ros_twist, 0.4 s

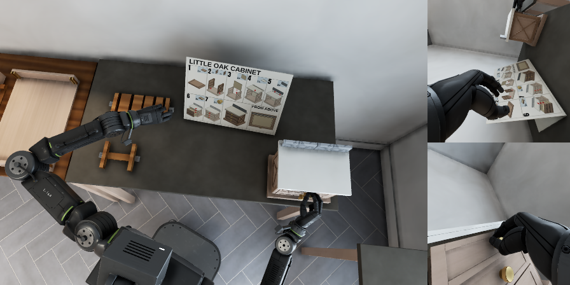R 533 -337 1051, 91 41 0, 32 -72 62, 0, tips 22 38 101, 19 46 104, 5 50 105, -8 35 47, -18 34 42. L 519 269 1121, 71 0 -71, -36 86 -35, 28, tips 13 -19 104, 20 -59 105, 5 -60 106, -8 -34 55, -18 -33 50. Base. Camera 212 -110 2087, 29 16 -94, 50 -87 1

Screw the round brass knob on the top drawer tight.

right_twist: {linear: {x: 0.001, y: 0.000, z: 0.001}, angular: {x: 0.00, y: 0.00, z: 0.00}}
right_gripper: {position: 0.009}
right_thumb: {thumb_x: 0.000, thumb_y: -0.013, thumb_z: 0.003}
right_index: {index_x: 0.001, index_y: 0.010, index_z: 0.001}
right_middle: {middle_x: 0.002, middle_y: 0.012, middle_z: 0.001}
right_ring: {ring_x: -0.001, ring_y: -0.003, ring_z: 0.008}
right_little: {little_x: 0.001, little_y: 0.000, little_z: 0.007}
left_twist: {linear: {x: 0.001, y: 0.001, z: -0.001}, angular: {x: 0.00, y: 0.00, z: 0.00}}
left_gripper: {position: 0.028}
left_thumb: {thumb_x: 0.000, thumb_y: 0.000, thumb_z: 0.000}
left_index: {index_x: 0.000, index_y: 0.000, index_z: 0.000}
left_middle: {middle_x: 0.000, middle_y: 0.000, middle_z: 0.000}
left_ring: {ring_x: 0.000, ring_y: 0.000, ring_z: 0.000}
left_little: {little_x: 0.000, little_y: 0.000, little_z: 0.000}
cmd_vel: {linear: {x: 0.000, y: 0.000}, angular: {z: 0.000}}
